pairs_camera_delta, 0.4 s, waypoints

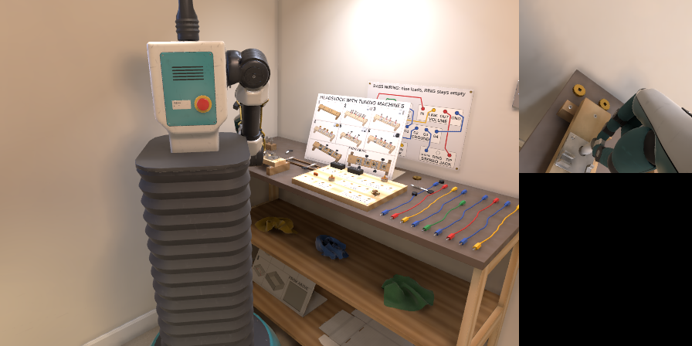R -82 -166 1625, -1 92 39, -63 -31 72, 0, tips 15 37 124, 16 55 125, 6 45 63, -10 43 56, -22 42 50. Base. Camera 510, -2 -94 -35

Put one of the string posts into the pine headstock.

position x=+0 y=+23 z=+9 grip=+1 thumb thumb_x=+1 thumb_y=+11 thumb_z=-3 index index_x=+2 index_y=-10 index_z=-4 middle middle_x=+0 middle_y=+0 middle_z=+0 ring ring_x=+0 ring_y=-1 ring_z=+0 little little_x=+1 little_y=+0 little_z=+0 | base forward=+0 left=+0 turn_left=-0.1
